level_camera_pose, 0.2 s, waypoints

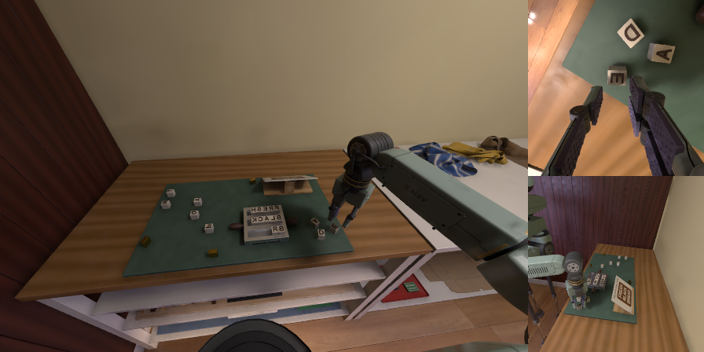R 239 444 352, 0 100 0, -65 0 76, 31. Base. Camera 514, 0 62 79, 100 0 0
R560611338500600500435500576031 B500500500

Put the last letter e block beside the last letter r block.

R559615338500600500433500575031
